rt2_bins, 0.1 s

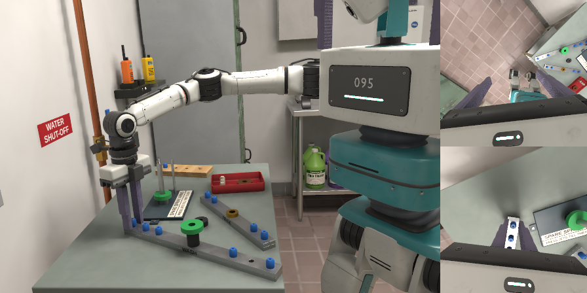R 589 -337 32, 0 0 -100, -88 -47 0, 28. L 381 206 456, 0 -1 -100, 29 -96 1, 128. Base. Camera 787 524 459, -46 -85 -27, -87 49 -6

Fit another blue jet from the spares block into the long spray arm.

0 128 128 133 128 128 128 199 128 128 128 128 128 128 0 128 128 128
